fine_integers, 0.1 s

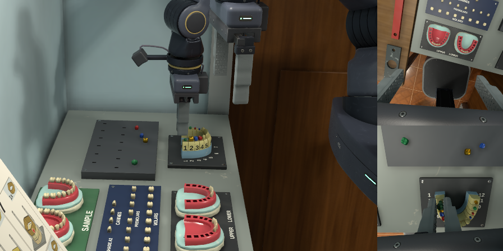R 462 -194 73, 0 0 -100, -9 -100 0, 10. L 451 96 275, 0 0 -100, 0 -100 0, 110. Base. Camera 686 934 580, -19 -90 -40, -98 19 4
46210,-19434,7253,31384,-1366,14,1002,45131,9574,27486,-31409,0,31,11000,0,0,0

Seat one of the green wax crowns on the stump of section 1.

46059,-19449,6299,31384,-1342,4,763,45127,9596,27487,-31411,-1,29,11000,-15,3,2
